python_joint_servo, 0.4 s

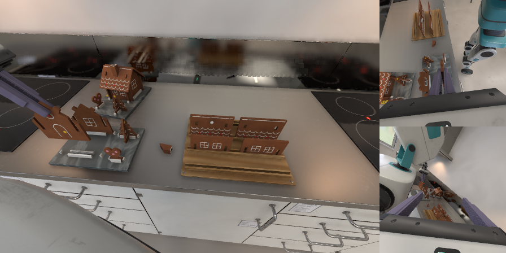R joints 19 50 60 132 -40 88 -21, 234 -238 414, 36 93 -7, 88 -32 35, 128. L joints 62 116 -57 93 -42 95 -85, 273 504 203, 20 -54 -82, -94 -34 -1, 7. Torso joints 390. Base. Head 25 44. Camera 144 35 454, 64 31 -70, 43 -90 0
right.servo_j([0.331, 0.867, 1.055, 2.311, -0.702, 1.533, -0.365])
right.gripper.move(0.128)
left.servo_j([1.087, 2.032, -0.993, 1.619, -0.737, 1.659, -1.492])
left.gripper.move(0.007)
torso.move(0.390)
base.move(0.000, 0.000, 0.000)
head.move(0.443, 0.777)

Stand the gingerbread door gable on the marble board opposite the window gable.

left.servo_j([1.093, 2.042, -1.146, 1.664, -0.754, 1.536, -1.575])
left.gripper.move(0.008)
head.move(0.442, 0.775)
